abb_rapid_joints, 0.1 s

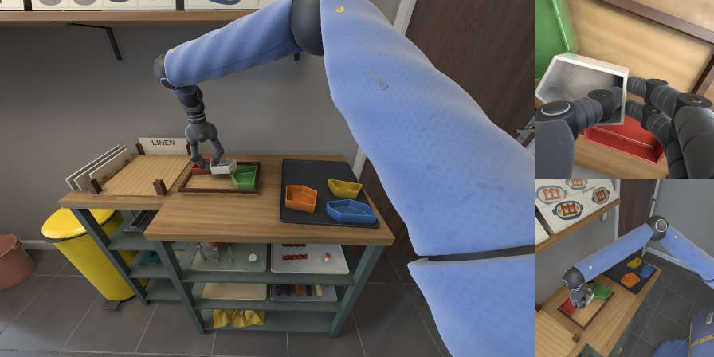R joints 122 0 -123 74 -73 37 66, 863 82 82, 0 -9 -100, -6 99 -9, 0, tips 0 -11 176, 15 10 177, -15 9 177. Torso joints 504. Base. Head -11 34. Camera 144 -18 478, 81 -15 -56, -19 -98 0
MoveAbsJ [121.6,-0.3,-123.2,73.7,-73.1,37.5,65.5], vmax, fine, tool0;
g_MoveTo 0.0;
Set_thumb [0.0,-11.0,175.7];
Set_index [15.2,9.6,177.2];
Set_middle [-15.2,9.4,177.3];
Set_torso [504.2];
Set_base [0.0,0.0,0.0];
Set_head [-10.7,33.9];

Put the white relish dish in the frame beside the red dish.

MoveAbsJ [120.7,-0.1,-123.0,74.2,-72.7,36.4,66.1], vmax, fine, tool0;
Set_thumb [0.0,12.5,162.7];
Set_index [15.2,-8.1,168.9];
Set_middle [-15.2,-8.2,168.8];
